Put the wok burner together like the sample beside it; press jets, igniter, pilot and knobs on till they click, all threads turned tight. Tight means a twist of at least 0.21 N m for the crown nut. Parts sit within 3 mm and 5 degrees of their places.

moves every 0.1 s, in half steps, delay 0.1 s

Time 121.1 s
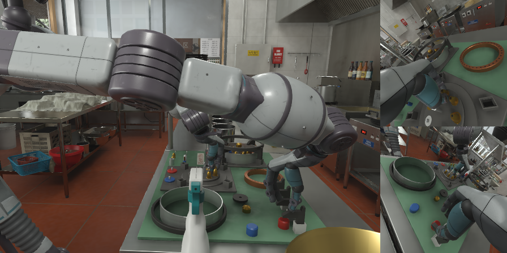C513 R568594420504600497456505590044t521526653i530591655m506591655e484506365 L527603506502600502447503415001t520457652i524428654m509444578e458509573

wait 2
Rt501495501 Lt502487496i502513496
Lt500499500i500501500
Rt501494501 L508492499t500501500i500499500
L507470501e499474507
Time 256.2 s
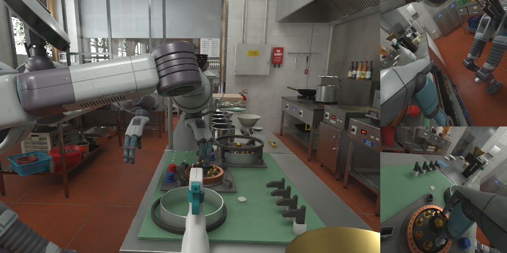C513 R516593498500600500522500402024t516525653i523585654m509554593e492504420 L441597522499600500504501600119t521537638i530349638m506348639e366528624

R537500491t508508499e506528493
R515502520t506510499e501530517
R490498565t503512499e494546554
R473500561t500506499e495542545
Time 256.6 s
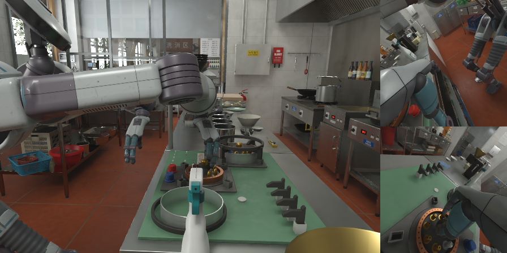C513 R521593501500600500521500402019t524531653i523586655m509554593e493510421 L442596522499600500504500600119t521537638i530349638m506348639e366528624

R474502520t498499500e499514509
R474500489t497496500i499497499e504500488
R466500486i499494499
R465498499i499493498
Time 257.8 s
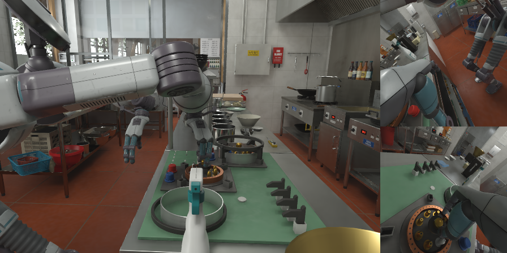C513 R516593498500600500522500402024t516525653i523585654m509554593e492504420 L441596522499600500504501600119t521537638i530349638m506348639e366528624

R536502492t508508500
R515500520t507511499e502536516 Le500502500
R488500566t503512499e501572543
R473502561t500505499e500564541
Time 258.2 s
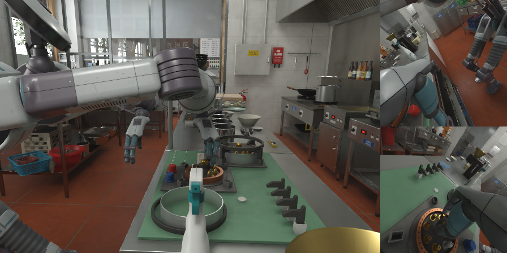C513 R521593501500600500521500402018t524531653i523585654m509554593e492507421 L442597522499600500504500600119t521537638i530349638m506348639e366528624

R475502519t497499500e502528504
R472500490t497496500
R465502489i499495500
R464502502i499494499
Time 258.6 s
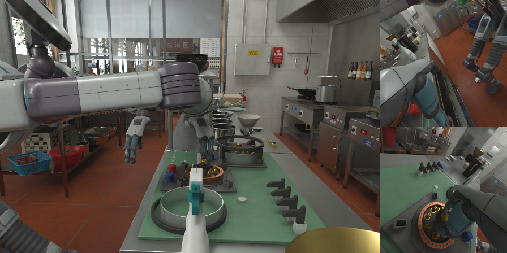C513 R516593505501600500522500402021t522531653i523590655m509554593e493515424 L442597522499600499504501600119t521537638i530349638m506348639e366528624

R470500510t499499500i499494499
R487500479i500494499e503482475
R507502434i500493499e505444448
R522500439i500497500e497432462
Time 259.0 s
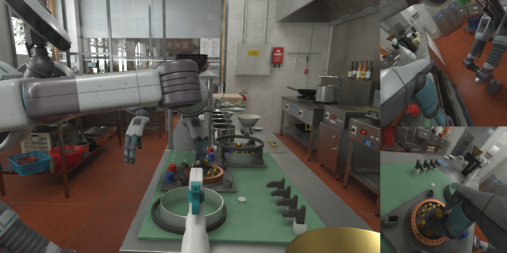C513 R512593502501600500522500402020t521530653i523585654m509554593e493514423 L441597523499600499504501600119t521537638i530349638m506348639e366528624

R524498484i500501500e494462500
R526498515e494488518
R533502517t506505500i500502500
R538500504t508506500
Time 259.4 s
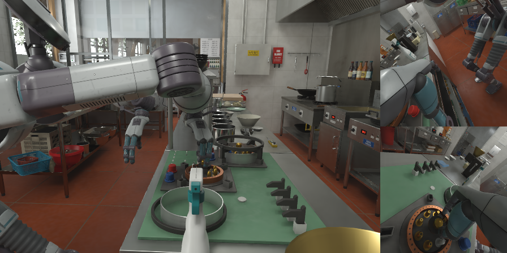C513 R516593498500600500522500403024t515525653i523585654m509554593e492505419 L441597522499600500504501600119t521537638i530349638m506348639e366528624

R536500492t510508500
R507502501t508512499e506526500
R471502525t504513498e506550508
R465502530t499510498e505548511
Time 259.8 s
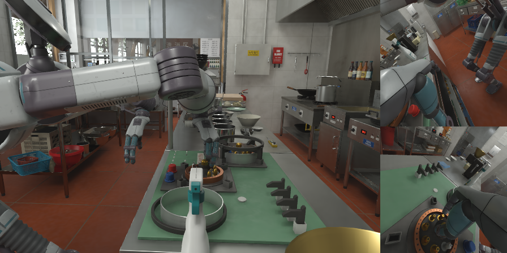C513 R520593499500600500521500402021t528529654i523586654m509554593e493507420 L442597522499600500504500600119t521537638i530349638m506348639e366528624

Rt495506499
R495500504t495503499
Rt496501500
R497502499t496500500
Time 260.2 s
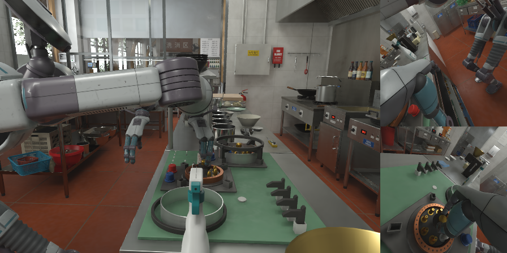C513 R517593502501600500522500402015t524535652i523586654m509554593e493513421 L442597522499600499504501600119t521537638i530349638m506348639e366528624

R481502495t497499500
R463500489t497498500e500484489
R469498478t499497501e498464486
R491498469t500496501e495450483
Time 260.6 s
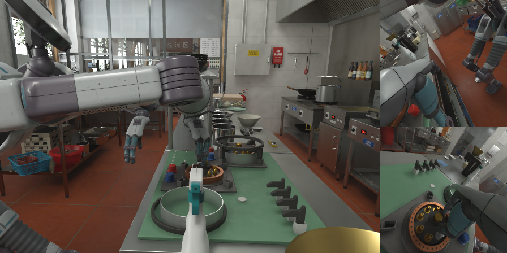C513 R512593501501600500522500402016t520533652i523586654m509554593e493512420 L442597522499600499504501600119t521537638i530349638m506348639e366528624

R510500483e495466493
R520500507t501498500
R527500517t501499500e501518513
R531500513e503522507
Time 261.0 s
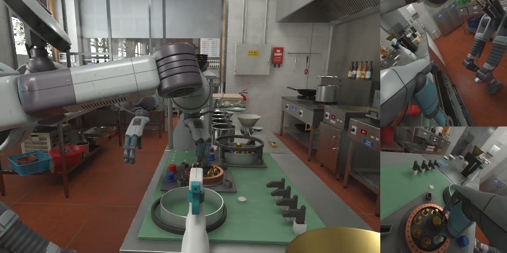C513 R514593499501600500522500402020t520529653i523586654m509554593e492505419 L442597522499600500504500600119t521537638i530349638m506348639e366529624

R533502501
R532500493t503503500
R516502524t503505499e501536519
R498500564t503507499e498570548
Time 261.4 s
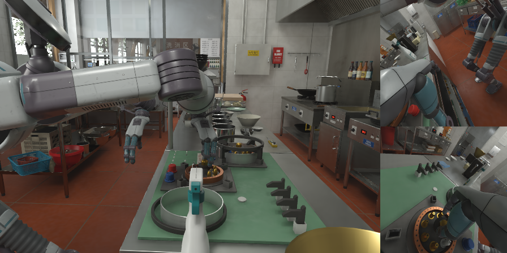C513 R520593500500600500522500402025t521525654i523586654m509554593e493508421 L441597522499600499504501600119t521537638i530349638m506348639e366528624

R482504555t501504499e498564538
R480502515t499500500
R472500490
R463500489i499494499
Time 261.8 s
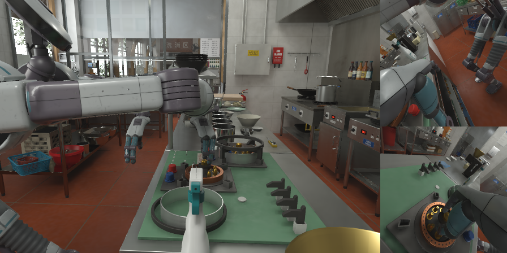C513 R518593507501600499522499402022t522531653i523591655m509554593e493518426 L442597523499600499504501600119t521537638i530349638m506348639e366528624

R462500503i499492499
R468502511i499491499e498492505
R481502480i500489499e502476480
R498500438i501488499e504440446
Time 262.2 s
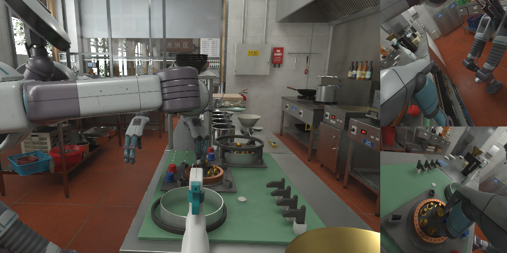C513 R511593506501600500522500402022t521530653i522591655m509554593e493518424 L441597522499600500504501600119t521537638i530349638m506348639e366528624

R513500443e497432462 Le498500501
R519496483i500502500e494456500
R523500514i499505500e495490519
R531500517e497500519
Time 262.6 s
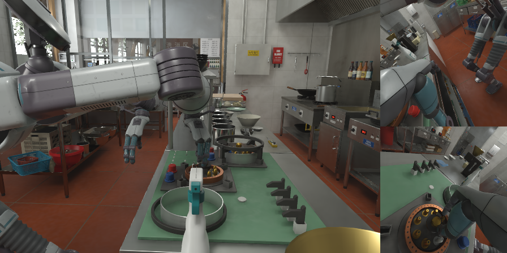C513 R514593498501600500522500402019t520529653i523582654m509554593e493507419 L441596522499600500504500600119t521537638i530349638m506348639e366528624

R534504503t502501500
R531500491t503503500
R515500520e502534514
R497500562t502507500e499570550
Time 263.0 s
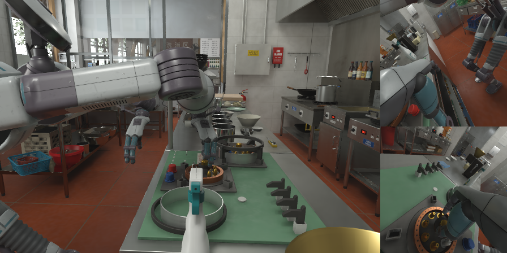C513 R520593500500600500522500402024t521525654i522586654m509554593e492507421 L442597522499600499504501600119t521537638i530349638m506348639e366528624

R483502557t501503500e498562538
R479500517t499500500e502528504
R472502490t499499500i500495500e505510485
R465500489i500493500e503500486
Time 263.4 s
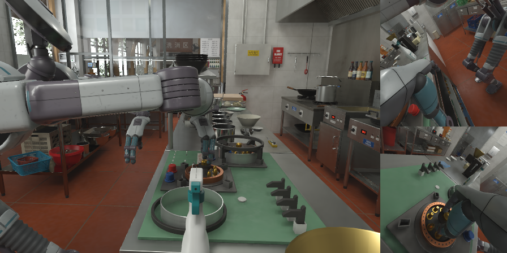C513 R518593507501600499522499402022t522531653i523592655m509554593e493517426 L442597523499600499504501600119t521537638i530349638m506348639e366528624

R461500501i500491499
R465502510i500490499
R481502480i501488498e503484477
R500502437i501488498e505444448
